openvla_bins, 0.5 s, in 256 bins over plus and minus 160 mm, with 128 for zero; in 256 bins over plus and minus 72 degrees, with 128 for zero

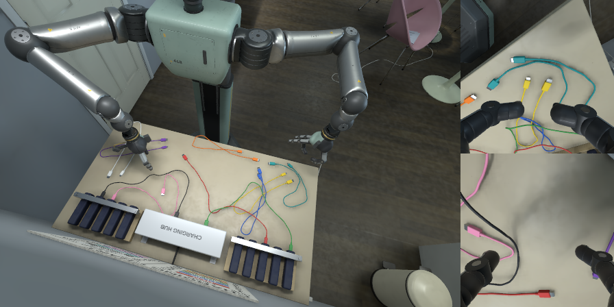R -376 26 962, 11 62 78, -41 -69 60, 81, tips 0 -50 145, 23 103 129, 0 48 146, -23 103 129. L 348 15 943, -23 57 79, 59 73 -36, 24, tips 0 22 129, 23 -102 129, 0 -20 130, -23 -102 129. Base. Camera 966, 5 -46 -89

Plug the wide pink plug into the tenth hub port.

131 126 115 127 129 128 164 128 128 128 128 128 128 128 128 128 128 128 128 128 128 128 128 128 128 49 128 128 128 128 128 128 128 128 128 128 128 128 128 128 128
